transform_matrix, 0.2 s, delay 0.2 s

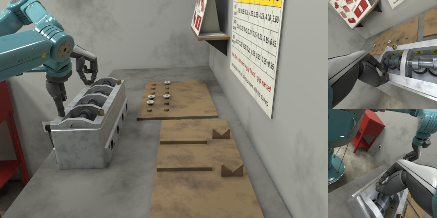R 496 -66 148, 0 -1 -100, -21 98 -1, 2, tips 13 34 124, 16 58 125, 7 44 71. L 536 218 149, 0 0 -100, -76 -65 0, 2, tips 15 -34 124, 17 -58 125, 6 -44 69. Base. Camera 702 -809 430, 9 92 -38, 99 -12 -4
right matrix: -0.977 -0.214 -0.001 0.496 -0.214 0.977 -0.011 -0.066 0.003 -0.010 -1.000 0.148; gripper: 0.002; thumb: 0.013 0.034 0.124; index: 0.016 0.058 0.125; middle: 0.007 0.044 0.071
left matrix: 0.645 -0.764 -0.004 0.536 -0.764 -0.645 0.000 0.218 -0.002 0.003 -1.000 0.149; gripper: 0.002; thumb: 0.015 -0.034 0.124; index: 0.017 -0.058 0.125; middle: 0.006 -0.044 0.069
base: 0.000 0.000 0.000

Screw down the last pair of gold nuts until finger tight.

right matrix: -0.832 0.554 -0.002 0.495 0.554 0.832 -0.003 -0.065 0.000 -0.003 -1.000 0.149; gripper: 0.000; thumb: 0.017 0.049 0.120; index: 0.018 0.045 0.120; middle: 0.007 0.044 0.067
left matrix: -0.088 -0.996 -0.001 0.535 -0.996 0.088 0.005 0.218 -0.005 0.001 -1.000 0.150; gripper: 0.000; thumb: 0.017 -0.049 0.119; index: 0.018 -0.044 0.120; middle: 0.006 -0.044 0.065
